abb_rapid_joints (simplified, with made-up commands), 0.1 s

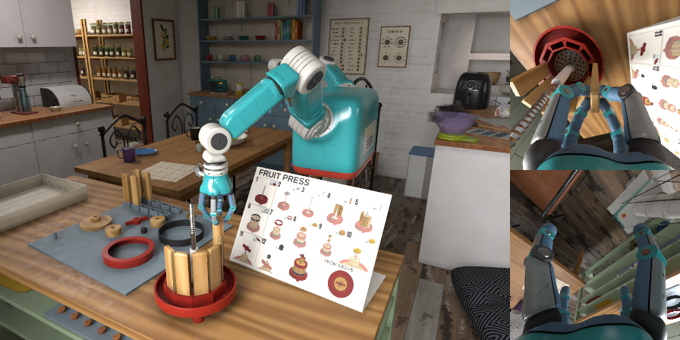R joints 103 78 -82 115 -67 90 147, 393 -281 318, 0 0 -100, 0 100 0, 126, tips 0 -73 123, 72 0 123, 0 72 123, -72 0 123. L joints 34 136 -89 95 -43 54 -118, 113 725 202, 0 0 -100, 35 -94 0, 14, tips 0 14 122, 14 0 122, 0 -14 122, -14 0 122. Torso joints 514. Base. Camera -384 1484 632, 43 -85 -31, -89 -45 0
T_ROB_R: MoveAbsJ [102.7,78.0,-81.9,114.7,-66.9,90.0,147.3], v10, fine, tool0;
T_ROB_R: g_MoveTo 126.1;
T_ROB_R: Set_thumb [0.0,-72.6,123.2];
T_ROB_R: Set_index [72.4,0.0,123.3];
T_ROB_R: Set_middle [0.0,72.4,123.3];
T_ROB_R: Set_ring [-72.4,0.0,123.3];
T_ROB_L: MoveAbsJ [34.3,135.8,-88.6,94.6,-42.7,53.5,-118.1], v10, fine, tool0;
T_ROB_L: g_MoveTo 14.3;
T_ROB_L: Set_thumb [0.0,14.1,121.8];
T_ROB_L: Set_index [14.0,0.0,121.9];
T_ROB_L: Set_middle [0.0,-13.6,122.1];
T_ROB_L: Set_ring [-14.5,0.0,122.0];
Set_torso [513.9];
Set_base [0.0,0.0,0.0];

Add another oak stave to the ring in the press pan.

T_ROB_R: MoveAbsJ [102.7,77.9,-81.9,114.6,-66.9,90.0,147.4], v10, fine, tool0;
T_ROB_L: MoveAbsJ [34.2,134.8,-88.8,93.3,-43.0,53.5,-118.6], v60, fine, tool0;
T_ROB_L: g_MoveTo 0.0;
T_ROB_L: Set_thumb [0.0,1.0,114.1];
T_ROB_L: Set_index [-4.1,1.0,111.8];
T_ROB_L: Set_middle [-2.0,5.9,110.1];
T_ROB_L: Set_ring [5.5,1.0,110.0];
Set_base [-0.2,0.1,0.0];
